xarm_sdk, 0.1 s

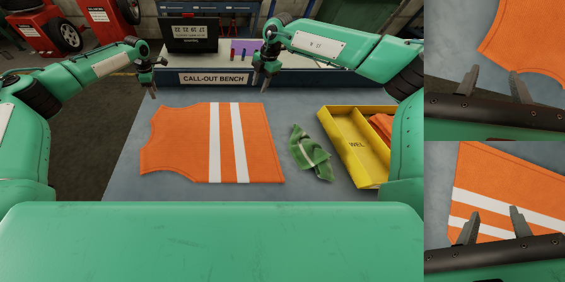R 678 -208 1015, 0 1 -100, -88 -48 0, 50. L 737 298 934, -1 1 -100, -99 -14 1, 51. Base. Head 0 56. Camera 128 0 1400, 56 0 -83, 0 -100 0
right.set_servo_cartesian([678.5, -207.9, 1015.2, 180.0, 0.5, -61.3])
right.set_gripper_position(387)
left.set_servo_cartesian([736.7, 298.1, 933.9, 179.6, 0.7, -82.1])
left.set_gripper_position(391)
base.move(0.0, 0.0, 0.0)
head.move(0.1, 56.0)

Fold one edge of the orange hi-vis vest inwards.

right.set_servo_cartesian([705.5, -227.5, 987.2, 180.3, 0.4, -68.0])
left.set_servo_cartesian([742.9, 295.9, 920.9, 179.8, 0.6, -84.1])
